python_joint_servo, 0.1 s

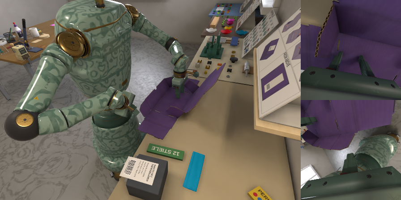R joints 46 72 -75 142 77 -50 82, 282 -138 789, 2 63 -77, -8 -77 -63, 0. L joints 61 26 -69 105 93 -120 103, 458 94 755, 5 -1 -100, -11 -99 0, 50. Torso joints 243. Base. Camera 653 -687 1360, -35 70 -63, 91 40 -7
right.servo_j([0.800, 1.251, -1.315, 2.475, 1.347, -0.865, 1.432])
right.gripper.move(0.000)
left.servo_j([1.060, 0.454, -1.198, 1.824, 1.625, -2.102, 1.797])
left.gripper.move(0.050)
torso.move(0.243)
base.move(0.000, 0.000, 0.000)

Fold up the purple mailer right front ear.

right.servo_j([0.834, 1.117, -1.349, 2.465, 1.235, -0.956, 1.618])
left.servo_j([1.041, 0.452, -1.195, 1.814, 1.592, -2.080, 1.772])
torso.move(0.241)
